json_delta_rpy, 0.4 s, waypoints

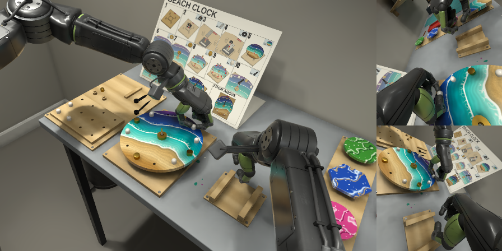R 555 -126 78, 0 0 -100, 52 85 0, 8, tips 18 31 106, 18 63 108, 7 44 74, -10 40 66, -21 39 60. L 586 70 38, 0 1 -100, -68 73 1, 2, tips 18 -34 106, 19 -58 108, 6 -45 63, -10 -43 56, -22 -42 51. Base. Camera 204 -349 571, 48 56 -68, 79 -61 6

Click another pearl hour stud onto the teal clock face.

{"right": {"position": {"x": 0.0, "y": 0.1, "z": 0.0}, "rotation": {"roll": -0.1, "pitch": 0.0, "yaw": 0.0}, "thumb": {"thumb_x": 0.0, "thumb_y": 0.3, "thumb_z": 0.1}, "index": {"index_x": -0.5, "index_y": -0.7, "index_z": -0.1}, "middle": {"middle_x": 0.0, "middle_y": 0.0, "middle_z": -0.6}, "ring": {"ring_x": -0.1, "ring_y": 0.3, "ring_z": -0.7}, "little": {"little_x": 0.2, "little_y": 0.0, "little_z": 0.0}}, "left": {"position": {"x": 0.1, "y": -0.3, "z": -0.9}, "grip": 0.07, "thumb": {"thumb_x": 0.0, "thumb_y": 3.9, "thumb_z": 0.4}, "index": {"index_x": -0.4, "index_y": -3.9, "index_z": 0.3}, "middle": {"middle_x": 0.0, "middle_y": -0.1, "middle_z": 0.0}, "ring": {"ring_x": -0.1, "ring_y": -0.3, "ring_z": -0.2}, "little": {"little_x": 0.4, "little_y": 0.0, "little_z": 0.0}}}
